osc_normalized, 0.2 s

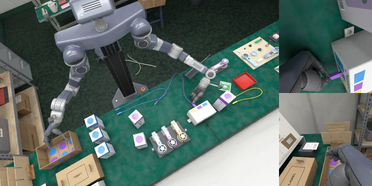R 426 -517 247, 71 -2 -71, -3 -100 0, 93, tips 15 -7 124, 21 101 125, 3 100 125, -13 101 122, -27 98 106. L 499 410 40, 45 -89 -9, 1 -10 100, 0, tips 13 -44 123, 16 -52 126, 7 -44 72, -10 -40 63, -21 -39 57. Base. Camera 766 -14 1111, -44 7 -90, 39 91 -12

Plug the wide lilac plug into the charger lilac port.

[0.000, 0.000, 0.000, 0.000, 0.000, 0.000, -0.94, 0.000, 0.000, 0.000, 0.000, 0.000, 0.000, 0.000, 0.000, 0.000, 0.000, 0.000, 0.000, 0.000, 0.000, 0.000, -0.021, -0.003, -0.016, -0.001, 0.011, -0.006, 1.00, 0.000, 0.000, 0.000, 0.000, 0.000, 0.000, 0.000, -0.001, -0.015, 0.000, 0.000, -0.015, 0.000, 0.000, 0.000, 0.000, 0.000, 0.000]
